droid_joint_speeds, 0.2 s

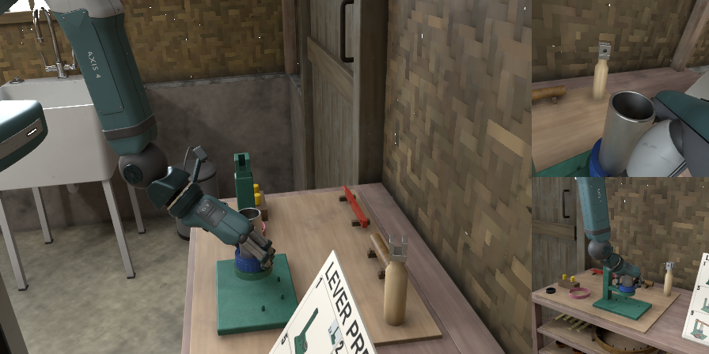R joints 6 50 120 -37 42, 601 -22 110, 31 37 -87, 78 -62 2, 50, tips 14 11 124, 25 74 126, 6 77 125. Torso joints 750. Base. Camera 761 -727 584, -16 89 -42, 99 15 -7

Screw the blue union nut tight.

[0.01, 0.09, 0.06, -0.32, 0.42, 0.64, 0.000, 0.000, 0.000, 0.000, 0.000, 0.000, 0.000, 0.000, 0.000, 0.000, 0.000, 0.000, 0.00]
